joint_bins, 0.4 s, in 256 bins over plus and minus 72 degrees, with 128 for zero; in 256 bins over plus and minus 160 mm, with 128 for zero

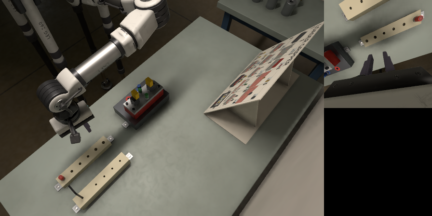R joints -10 101 95 106 80 84 96, 596 -331 106, -1 2 -100, -18 -98 -1, 28. Torso joints 671. Base. Camera 1019 -389 823, -35 36 -87, 74 67 -2

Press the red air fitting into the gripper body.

152 125 132 97 129 129 124 66 128 128 128 128
